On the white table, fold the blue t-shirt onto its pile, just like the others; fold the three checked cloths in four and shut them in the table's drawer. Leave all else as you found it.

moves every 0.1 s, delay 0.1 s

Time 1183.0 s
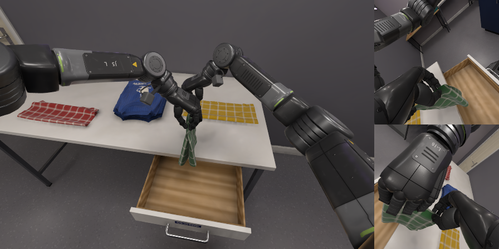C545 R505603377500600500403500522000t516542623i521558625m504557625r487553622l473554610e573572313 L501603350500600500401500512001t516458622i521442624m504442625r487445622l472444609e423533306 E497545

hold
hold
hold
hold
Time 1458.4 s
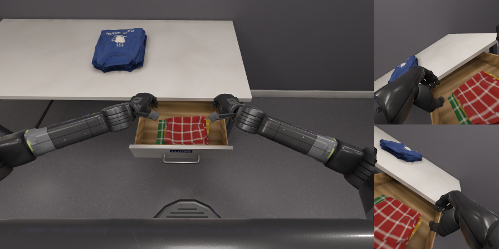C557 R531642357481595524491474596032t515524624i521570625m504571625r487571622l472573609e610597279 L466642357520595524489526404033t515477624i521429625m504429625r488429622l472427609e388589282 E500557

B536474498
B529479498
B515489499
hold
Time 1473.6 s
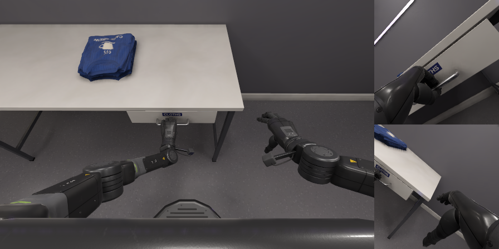C557 R569635325496594534491466593096t515487623i521605624m504606626r488607622l472605602e635569245 L483690371500570571500571430000t515456622i521447624m504449623r488447620l473441609e443619280 E500557

L499498503
hold
hold
hold
L499498502
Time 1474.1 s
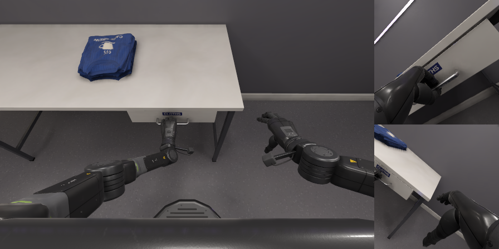C557 R569635325496594534491466593096t515487623i521605624m504606626r488607622l472605602e635569245 L483690372500570571500571430000t515456622i521447624m504449623r488447620l473441609e444619280 E500557

L499498503
L499498503
hold
hold
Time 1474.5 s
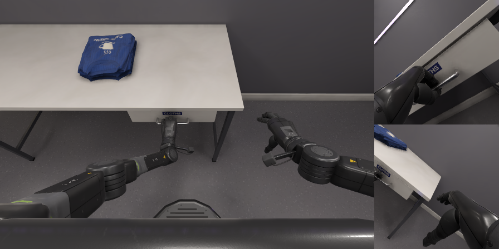C557 R569635325496594534491466593096t515487623i521605624m504606626r488607622l472605602e635569245 L483690372500570571500571430000t515456622i521447624m504449623r488447620l473441609e445619281 E500557

L499498503
L499498504
L499498504
hold
hold
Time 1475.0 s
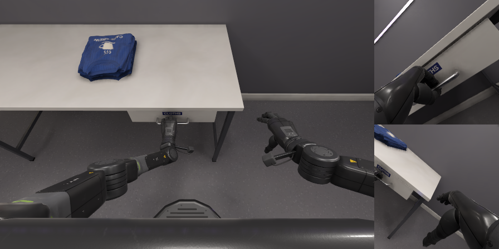C557 R569635325496594534491466593096t515487623i521605624m504606626r488607622l472605602e635569245 L483690373500570571500571430000t515456622i521447624m504449623r488447620l473441609e446618281 E500557

hold
L499497504
L499497506
hold
hold
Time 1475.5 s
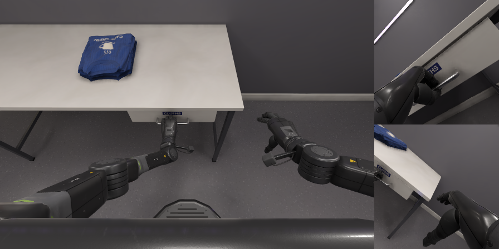C557 R569635325496594534491466593096t515487623i521605624m504606626r488607622l472605602e635569246 L483690374500570571500571430000t515456622i520447624m504449623r488447620l473441609e447618281 E500557

Lt501489496i500504499m500499501l500499500
Lt500498499i500499500m500497502r500499501
Lt500503501i501497501m500496502r500498501
L499499503
L499500501t500501500i500497501m500496501r500498500
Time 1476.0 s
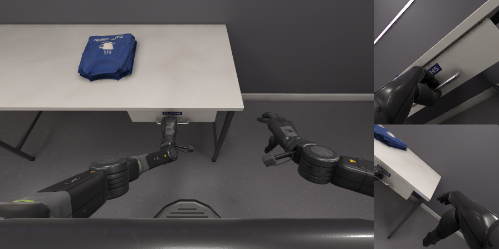C557 R569635325496594534491466593096t515487623i521605624m504606626r488607622l472605602e635569246 L483690374500570571500571430000t515461623i521446624m504448624r488446621l473440609e447618282 E500557

L499501499t500503500i500495501m500493502r499495500l499498501
L499501498t500504501m500492503r499494500
L499502497t501506501i500494500m500489502r500492500l500495500
Li500495500m500487502
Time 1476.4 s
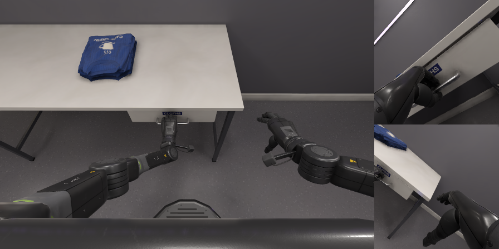C557 R569635325496594534491466593096t515487623i521605624m504606626r488607622l472605602e635569245 L483690374500570571500571430006t514465624i521441625m504447623r487442621l472438609e447618282 E500557

L498503497t500504500i500495500m500485503r500496500l500496500
Lt500504500i500495501m499482504r500495501l500496500
L499501498i500496500m499482503l500496500
L499500498t500504500i500496500m499480503r500496500l500496500
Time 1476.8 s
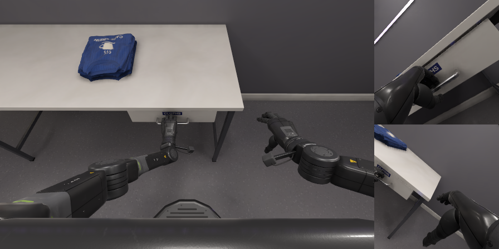C557 R569635325496594534491466593096t515487623i521605624m504606626r488607622l472605602e635569246 L483690373500570571500571430018t515471625i521435625m504440623r487435621l473433609e447618281 E500557

L498500498t500504500i500497500m500481503r500497500l500497500
L498500499t500505500i500496500m500480502r500496500l500496500
L498500500m500482502
Lm500483502
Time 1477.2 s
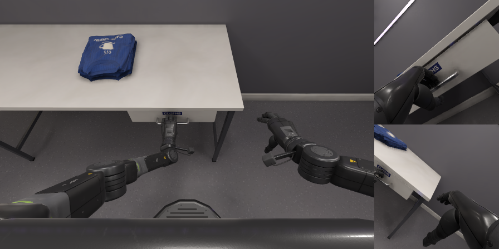C557 R569635325496594534491465593096t515487623i521605624m504606626r488607622l472605602e635569246 L483690372500570571500571430030t515476625i521431625m504431624r488430622l473428609e445619280 E500557

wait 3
Lm499486502
hold
hold
L498496499m500487503
L498492495i500499500r500499500l500499500
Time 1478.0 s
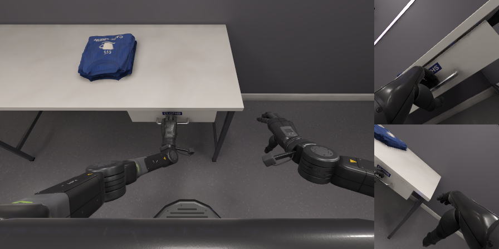C557 R569635325496594534491465593096t515487623i521605624m504606626r488607622l472605602e635569246 L483690371500570571500571430034t515478625i521429625m504427625r488428622l473427609e445619280 E500557

L498490492m500489502e476500499
L498491490m500493500
L499492488m500499500
L499492487t500499500i500501500m500502498
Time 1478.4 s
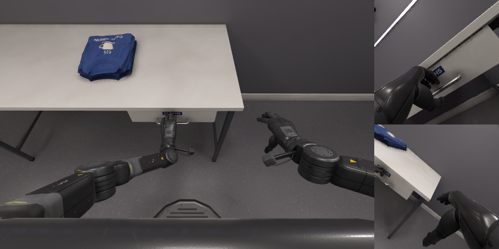C557 R569635325496594534491466593096t515487623i521605624m504606626r488607622l472605602e635569245 L483686369500570571500571430041t515478625i521428625m504416628r487428622l473426609e437619279 E500557

L499490487t501494499i500503500m500505498
L498489488t500503500i500498500m500509498r500498500l500498500
L496487488499500500500t500504500
L495486487t500507500i500495500m500503500r500497500l500497500
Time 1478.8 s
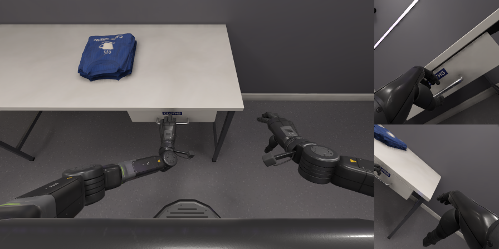C557 R569635325496594534491466593096t515487623i521605624m504606626r488607622l472605602e635569245 L483682364500571571500571429035t515475624i521429625m504421625r487427622l473425609e430619277 E500557

L491484484498500500500t500506500i500495500m500498500r500496500l500496500
L489482482497500500500t500503500i500497500m500498500r500498500l500497500
L487479482496500500500t500506500i500494500m500494500r500494500l500494500
L487479482496500499500t500502500i500498500m500498500r500498500l500498500
